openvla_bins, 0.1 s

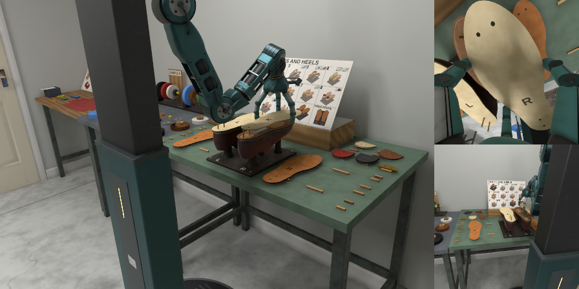R 225 -114 1282, 5 93 35, -30 35 -89, 133, tips 0 -75 153, 65 38 152, -64 37 152. Base. Camera 553, -6 -93 -35

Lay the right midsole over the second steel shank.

125 125 139 128 128 128 203 128 128 128 128 128 128 128 128 128 128 128 128
